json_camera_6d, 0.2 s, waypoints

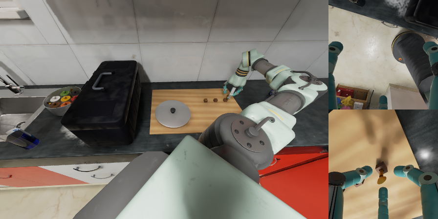R 436 -101 735, 0 67 74, 52 63 -57, 44, tips 0 -30 146, 26 15 146, -26 15 147. L -499 -7 158, 0 67 74, 67 -55 50, 142, tips 0 82 147, 71 -41 147, -71 -41 147. Base. Head -48 48. Camera 549, 0 -67 -75
{"right": {"position": [0.436, -0.101, 0.735], "rotation": [0.851, -0.390, 0.351, 0.525, 0.633, -0.569], "gripper": 0.044, "thumb": [0.000, -0.030, 0.146], "index": [0.026, 0.015, 0.146], "middle": [-0.026, 0.015, 0.147]}, "left": {"position": [-0.499, -0.007, 0.158], "rotation": [-0.742, -0.498, 0.448, 0.670, -0.552, 0.496], "gripper": 0.142, "thumb": [0.000, 0.082, 0.147], "index": [0.071, -0.041, 0.147], "middle": [-0.071, -0.041, 0.147]}, "base": [0.000, 0.000, 0.000], "head": [-0.836, 0.837]}

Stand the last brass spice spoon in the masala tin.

{"right": {"position": [0.436, -0.100, 0.735], "rotation": [0.851, -0.390, 0.350, 0.525, 0.634, -0.568], "gripper": 0.044, "thumb": [0.000, -0.031, 0.146], "index": [0.026, 0.015, 0.146], "middle": [-0.026, 0.015, 0.147]}, "left": {"position": [-0.499, -0.007, 0.158], "rotation": [-0.742, -0.498, 0.448, 0.670, -0.553, 0.495], "gripper": 0.142, "thumb": [0.000, 0.082, 0.147], "index": [0.071, -0.041, 0.147], "middle": [-0.071, -0.041, 0.147]}, "base": [0.000, 0.000, 0.000], "head": [-0.836, 0.837]}
